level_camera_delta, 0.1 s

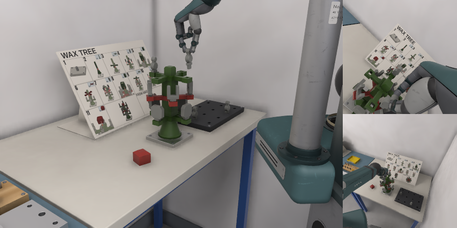R 49 128 919, 5 100 -1, -80 4 60, 2, tips 15 33 124, 16 57 126, 7 44 67. Base. Camera 1220, 0 34 94, 100 -1 0

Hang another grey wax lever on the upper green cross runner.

R495505487500500503498t500504498i501495499m500500500 B500500500
